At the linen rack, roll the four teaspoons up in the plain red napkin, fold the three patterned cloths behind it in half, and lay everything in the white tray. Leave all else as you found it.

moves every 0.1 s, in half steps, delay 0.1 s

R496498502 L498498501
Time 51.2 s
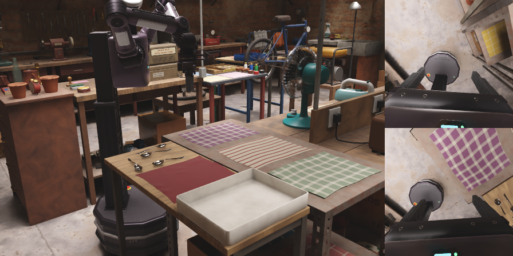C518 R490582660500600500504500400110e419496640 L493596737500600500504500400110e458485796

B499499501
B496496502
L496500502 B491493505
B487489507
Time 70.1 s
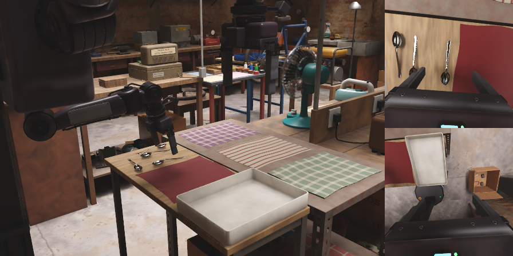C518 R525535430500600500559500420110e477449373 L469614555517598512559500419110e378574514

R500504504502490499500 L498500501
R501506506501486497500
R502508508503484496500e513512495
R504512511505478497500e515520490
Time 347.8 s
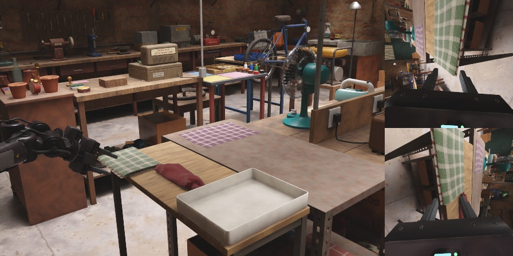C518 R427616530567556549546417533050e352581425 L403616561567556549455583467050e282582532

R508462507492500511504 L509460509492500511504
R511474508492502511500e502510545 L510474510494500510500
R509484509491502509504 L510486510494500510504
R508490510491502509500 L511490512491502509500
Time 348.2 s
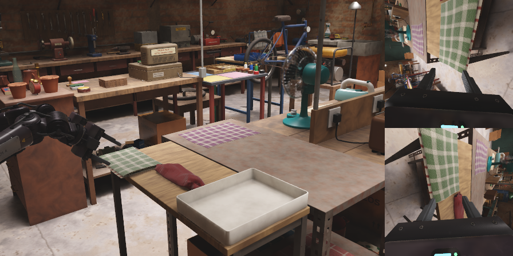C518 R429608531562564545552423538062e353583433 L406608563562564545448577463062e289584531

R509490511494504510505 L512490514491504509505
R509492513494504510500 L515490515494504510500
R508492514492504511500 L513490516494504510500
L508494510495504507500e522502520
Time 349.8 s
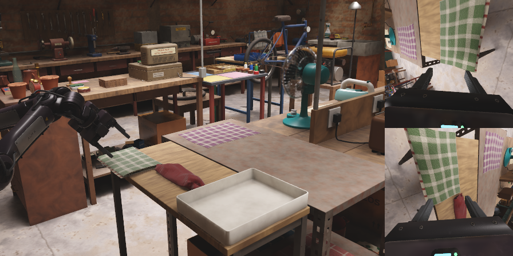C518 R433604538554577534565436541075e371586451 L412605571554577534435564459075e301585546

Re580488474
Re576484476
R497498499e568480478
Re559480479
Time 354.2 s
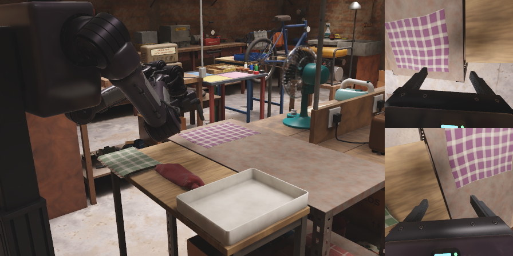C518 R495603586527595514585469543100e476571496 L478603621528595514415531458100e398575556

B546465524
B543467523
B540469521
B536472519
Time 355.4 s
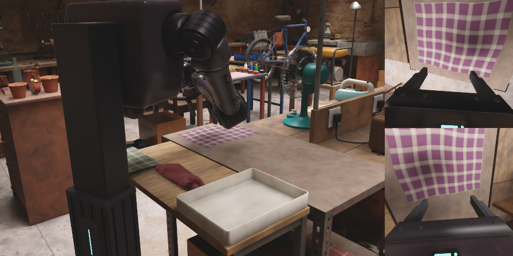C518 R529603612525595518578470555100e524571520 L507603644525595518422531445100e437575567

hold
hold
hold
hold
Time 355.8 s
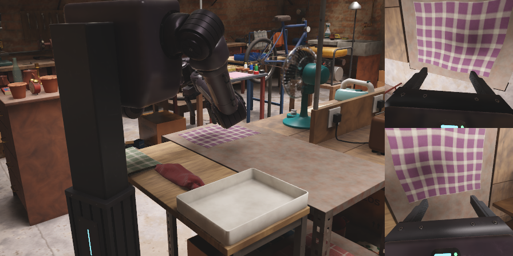C518 R528603612525595518578469555100e523571520 L506603644526595518422531445100e437575567

Re494504497
Re492510490
Re491510489
hold
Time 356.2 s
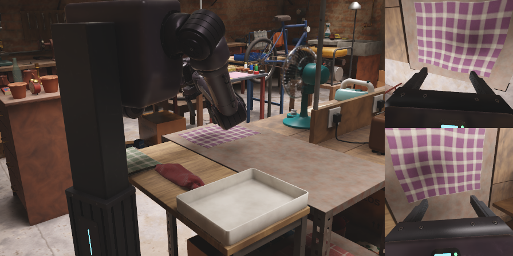C518 R528603612525595518578469555100e523572519 L506603644526595518422531445100e437575567

Re490508490
hold
Re490508494
hold
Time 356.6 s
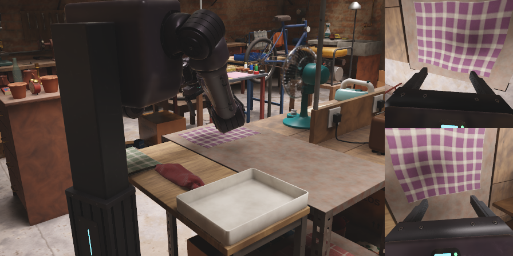C518 R528603612525595518578469555100e522574517 L506603644525595518422531445100e437575567

Re487504498
R502510504497500504500 L501510502497500504500
R510534510492498511500 L509534511491498512500
R517550518488498516500 L513550520489498517500
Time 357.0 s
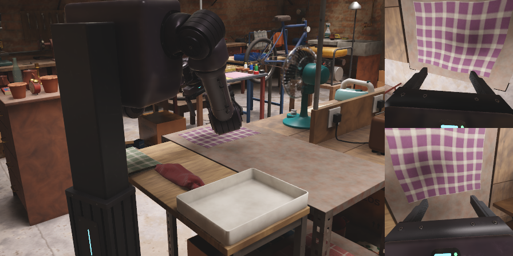C518 R529604613524596517578471555100e519575516 L506604644524595517422530445100e438575568

R516552521487498518500 L514552522489498517500
R511546517488498516500 L513546516488498516500
R509538509491498512500 L509536509492498514500
R506532503494498510500 L504532503492500511500
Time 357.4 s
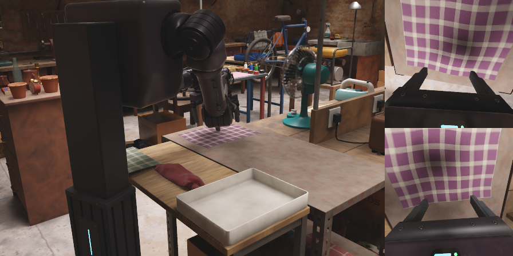C518 R532615617511599507580487558100e514571523 L509615649511599508420514442100e444567576

R503528501494500510500 L502528499494500510500
R503526501494500510500 L502526499495500507500
R503524501495500507500 L503524501495500507500
R502522499496500505500 L500520500497500506500
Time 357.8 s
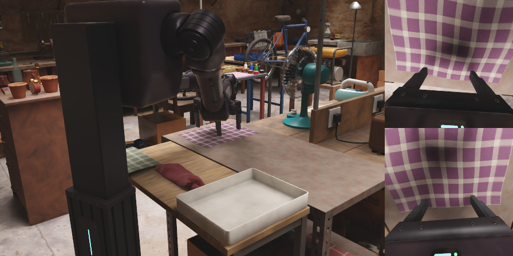C518 R533622618503600502580496559100e513568528 L511622650503600503419504441100e449560581

R501516497497500504500 L499516498497500504500
R500512496 L498512496
R498510496 L497508495
R499508498 L497506495500500500500
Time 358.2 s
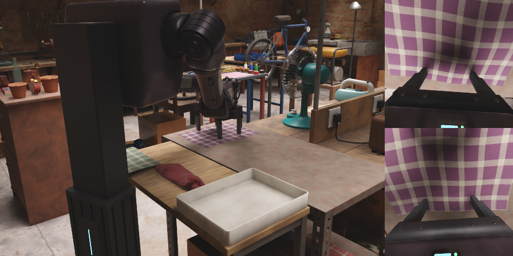C518 R534627619500600500581500559100e513567530 L511627651500600500419500441100e451556584

R499506498 L496506497
R501504497 L497504499
R500506496
L496504497
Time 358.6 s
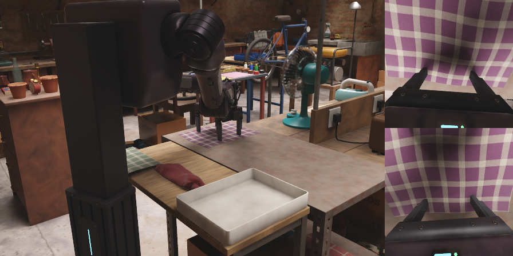C518 R534628619500600500581500559100e513566530 L511628651500600500419500441100e452554585

hold
hold
R500506496500500500494 L496504497500500500494
hold
L496506497
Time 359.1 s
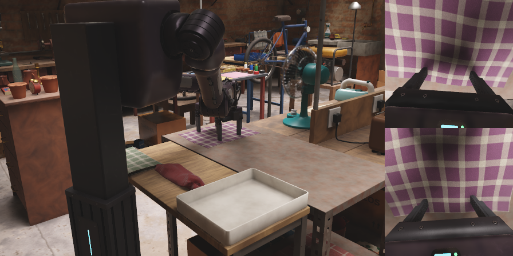C518 R534628619500600500581500559100e513566530 L511628651500600500419500441100e452554585

hold
hold
hold
R501506497500500500494 L495506496500500500494
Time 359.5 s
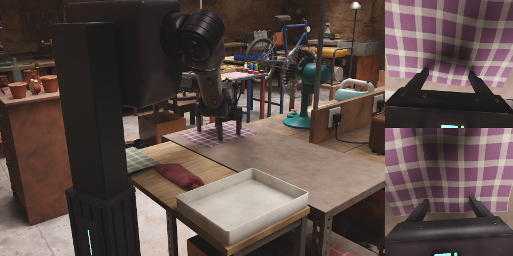C518 R534628619500600500580500559094e513566530 L511628651500600500419500441094e452553585

hold
R500506496
hold
R500506496498500501495 L495506496500500500495
hold
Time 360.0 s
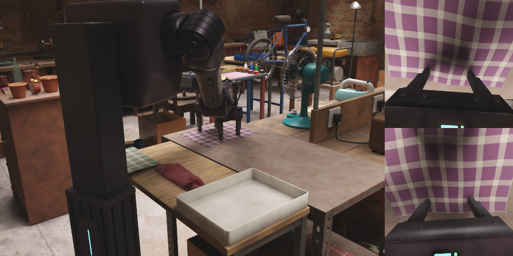C518 R534628619500600500580500559083e513566530 L511628651500600500419500441084e452553585

hold
hold
R500506496500502500494 L495506496500500500494
hold
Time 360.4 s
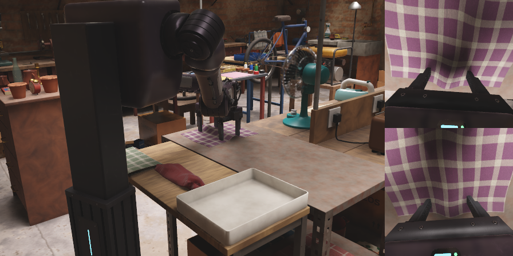C518 R534628619500600500581500559078e513566530 L511628651500600500419500441078e452553585

hold
R500506496498500501495 L495506496500500500494
hold
R500506496500500500500
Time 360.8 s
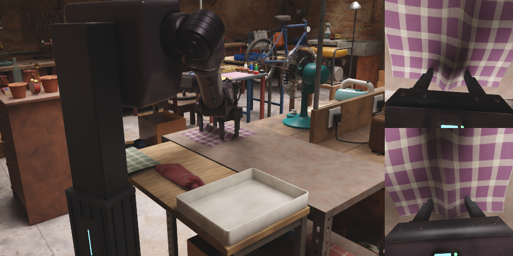C518 R534628619500600500581500559072e513566530 L511628651500600500419500441072e452553585

R500506496500500500494 L495506496500500500495
hold
hold
R500506496500500500495 L495506496500500500494
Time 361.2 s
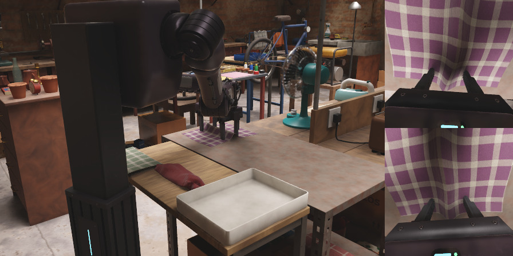C518 R534628619500600500581500559067e513566530 L511628651500600500420500441067e452553585

hold
hold
R500506496498500501494 L495506496500500500494
hold
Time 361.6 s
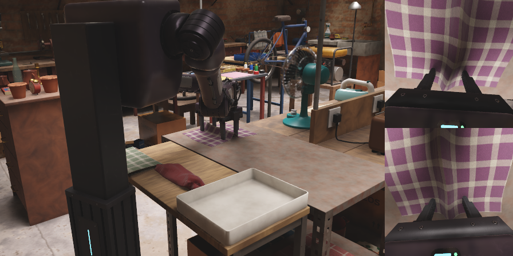C518 R534628619500600500580500559056e513566530 L511628651500600500420500441056e452554585

hold
hold
R500506496500500500491 L495506496500502500492
hold
L495504496500500500500
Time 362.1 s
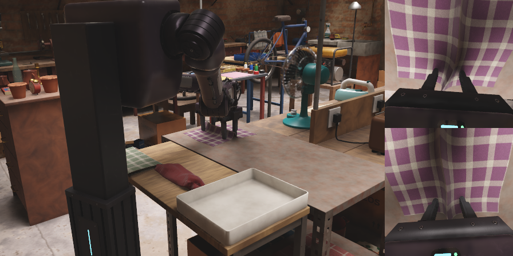C518 R534628619500600500580500559047e513566530 L511628651500600500419500441047e452554585

hold
R500506496500500500492 L495504496500500500492
hold
hold
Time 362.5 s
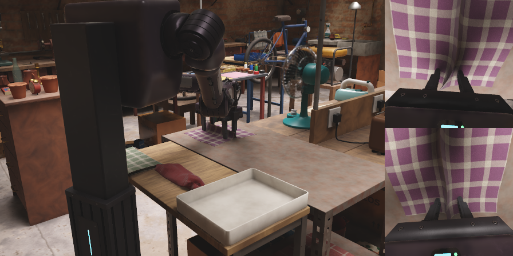C518 R534628619500600500580500560039e513566530 L511628651500600500419500441039e452554585

hold
R500506496498502501492 L495504496500500500492
hold
R500506496500500500500
hold
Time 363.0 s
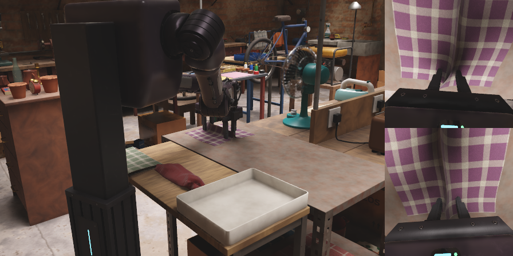C518 R534628619500600500581500559031e513566531 L511628651500600500419500441032e452554585

hold
R500506496500500500492 L496504497500500500492
hold
hold
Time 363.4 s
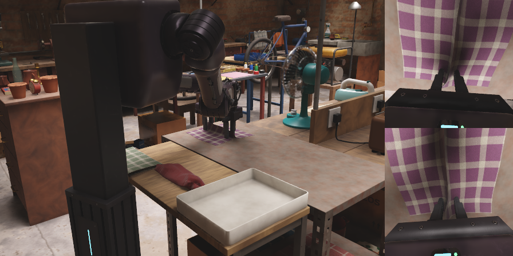C518 R534628619500600501581500559023e513566530 L511628651500600500419500441024e452554585

hold
R500506496498500501492 L495504496500500500491
hold
hold
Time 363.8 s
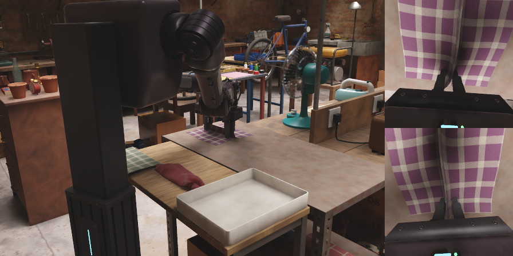C518 R534628619499600500580500559016e513566530 L511628651500600500420500441015e452554585

R500506496500500500492 L496504497500500500494
hold
L496504497500502500497
hold
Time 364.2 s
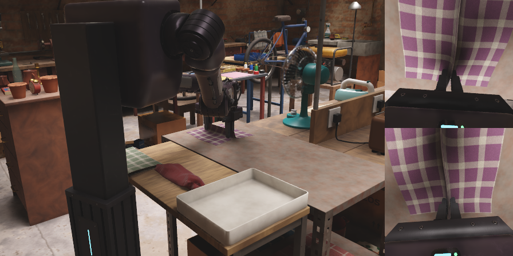C518 R534628619500600500580500560007e513566530 L511628651500600500419500441004e452554585

L495504496500500500505
hold
R500506496500502500505
hold
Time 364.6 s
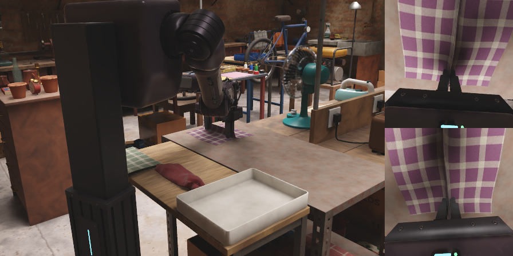C518 R534628619500600500580500559007e513566530 L511628651500600500419500441007e452554585

hold
R500506496500500500494 L495504496500500500495
R500506496500500500494
R499506494498500501494
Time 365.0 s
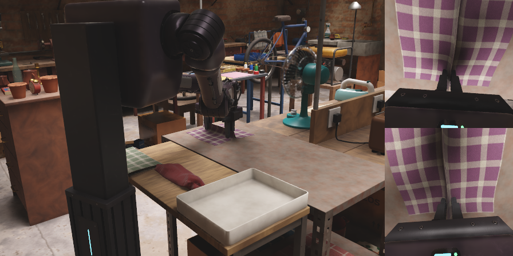C518 R534628619500600501581500559012e513566530 L511628651500600500419500441007e452554584

hold
R500506496
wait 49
R500496496501500497500 L496496497502500499500
R500486496503500494500 L495486496503500496500
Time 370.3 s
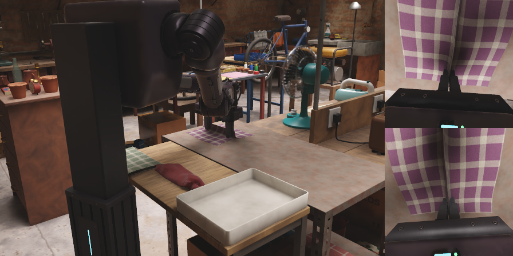C518 R534628619499600500581500559003e513566530 L511628651500600500419500441003e452554584

R501478497505500493500 L495476496506498494500
R500472496505498493500 L494470494507498492500
R500470496507498492500 L494468494507498492500
R502470495507498492500 L495468496507498492500
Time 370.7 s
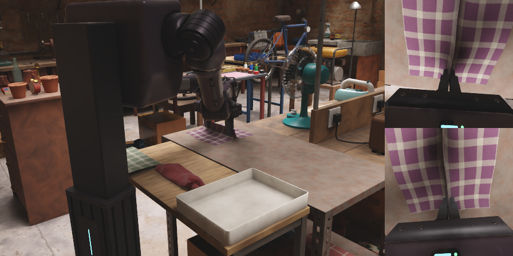C518 R534624619504600503580495560003e513569527 L511624650505600504420506440003e448561580

R504466498508496489500 L497466495506498490500
R506464499509496488500 L497464495509496488500
R505460497509494488500 L497460495511494487500
R507456496510492485500 L498456492511492487500
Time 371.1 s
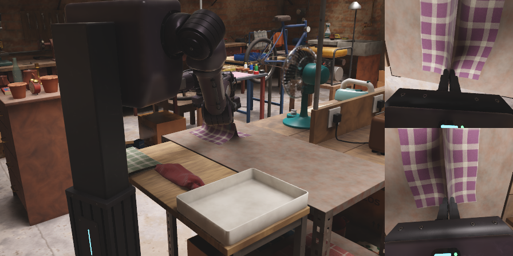C518 R535617619512599510578485561003e515571523 L510617650512599510422515439003e444567576

R508456498512492484500 L498454492512490484500
R510456497513492486500 L499456489514490483500
R510458497513490486500 L499458489513490486500
R510460497513490486500 L499460489512490489500
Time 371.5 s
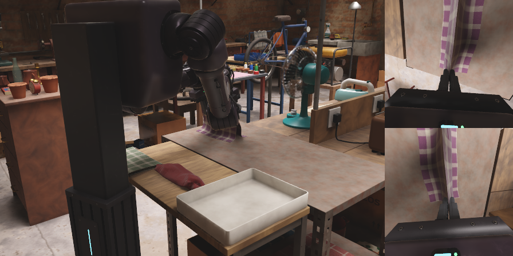C518 R536607619522596520572471563003e519573519 L510607648523595520429530436003e440572570

R512462498511490487500 L501462490512490489500e493508488
R513466499510490490500 L503466489512490489500
R515468498510490490500 L505466488510490490500
R517468498510490490500 L506468490510490490500
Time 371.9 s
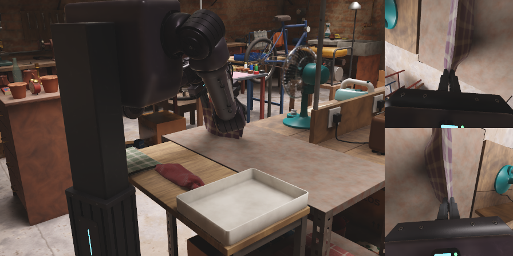C518 R539599619529591530563458566003e523574515 L511599646529591530437542435003e437575567

R520468498510490490500 L509468488510490490500
R522468499511490491500 L509470488511488491500
R525470500511488491500 L512470489511488491500
R525472500510488492500 L514472488510488492500
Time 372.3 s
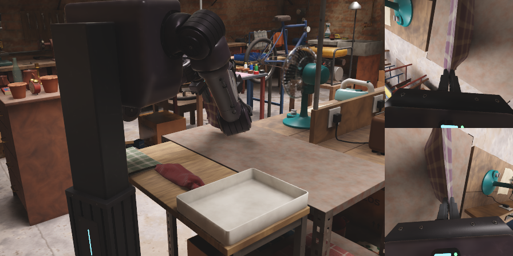C518 R543592619532586540554449566003e527575511 L513592643532586540446552434003e433577567

R525474500510488492500 L516472487510488492500
R525476500510488492500 L514474488510488492500
R515484498 L509484491
L501496497502498499500
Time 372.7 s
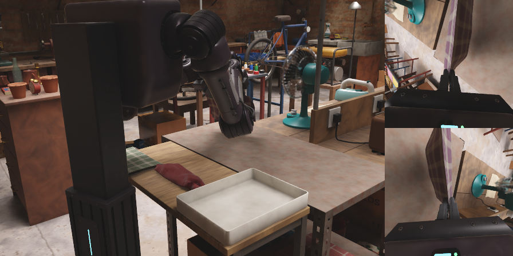C518 R549586619533581549545441567003e527576508 L517586641533580549455559433003e431576571

L497500499
hold
hold
hold
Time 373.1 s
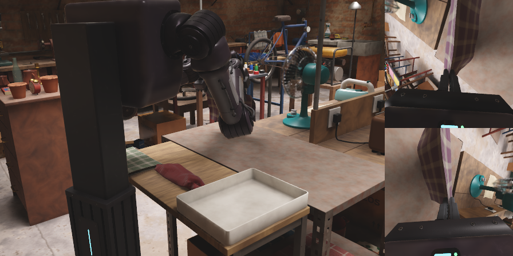C518 R550586619533580550544440567003e527576508 L517586641533580550456560433003e431576572

hold
hold
hold
hold
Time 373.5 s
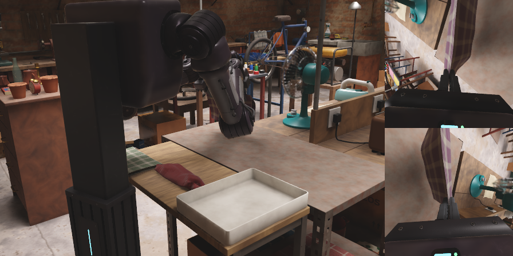C518 R550586619533580550544440567003e527576508 L517586641533580550456560433003e431576572

hold
hold
hold
hold
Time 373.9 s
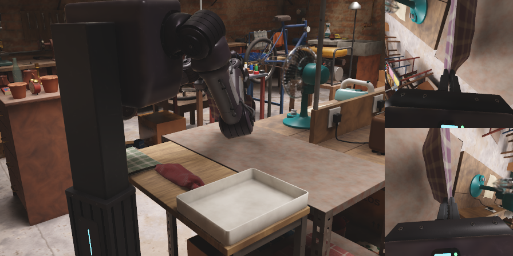C518 R550586619533580550544440567003e527576508 L517586641533580550456560433003e431576572

hold
hold
hold
hold
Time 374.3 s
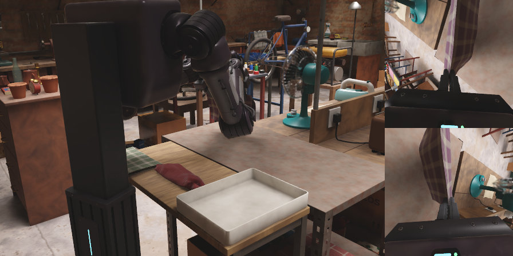C518 R550586619533580550544440567003e527576508 L517586641533580550456560433003e431576572

hold
hold
hold
hold
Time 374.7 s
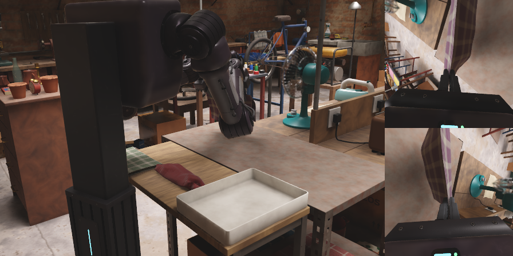C518 R550586619533580550544440567003e527576508 L517586641533580550456560433003e431576572

hold
hold
hold
hold
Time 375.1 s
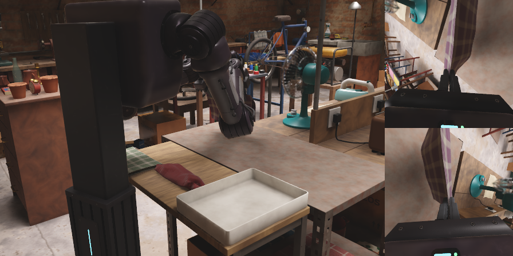C518 R550586619533580550544440567003e527576508 L517586641533580550456560433003e431576572

hold
hold
hold
hold
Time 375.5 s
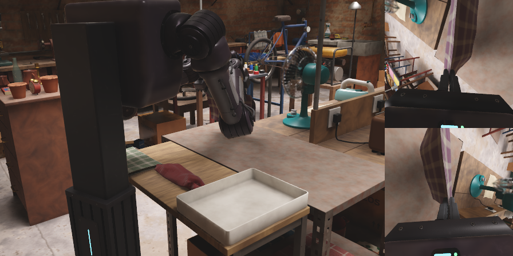C518 R550586619533580550544440567003e527576508 L517586641533580550456560433003e431576572

B498501499
B494505497
L496496497 B487510493
B480515490
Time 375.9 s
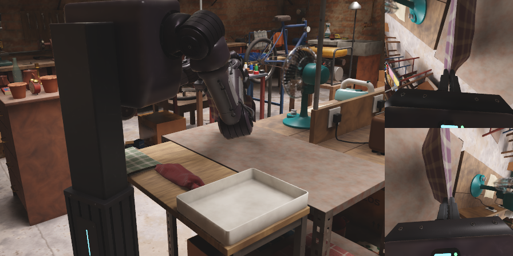C518 R549586618533580550545441567003e526576507 L517586640533580550455560433003e430576571

R491494496501500497500 L491494496502498499500 B474520486
B468525483
B463529480
R498498501 B459533478
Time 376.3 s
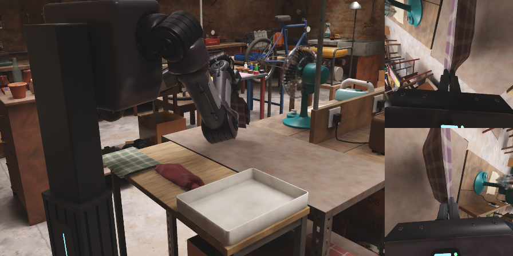C518 R539586607536580548547440564003e514576499 L508586631535580549453560436003e419576568

B456536476
L496498502 B452539474
B449541473
B447542472
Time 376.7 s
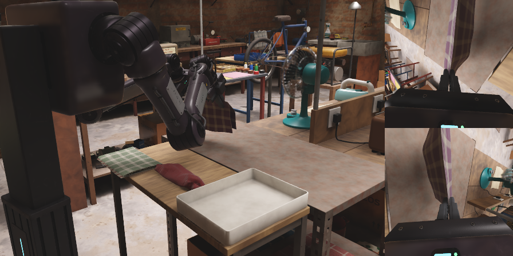C518 R523586593539580545552440561003e489576486 L493586618539580546448560439003e400576562

B447542471
B447543471
B447543472
B448541472
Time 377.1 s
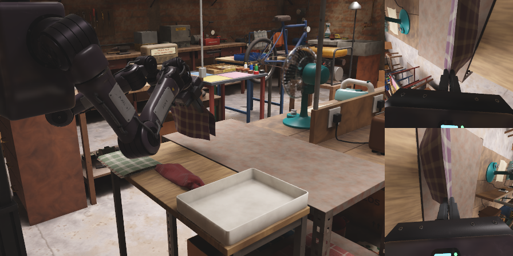C518 R501586576543580542557440556003e459576474 L474586604543580542443560444003e378576557

B451539473
B454537475
B458534477
B462530480
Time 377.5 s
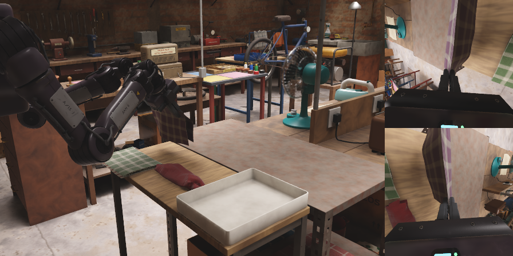C518 R481586563547580538562440551003e430576464 L456586593546580539439560449003e356576554

B467526483
B473521485
B479517488
B485512492
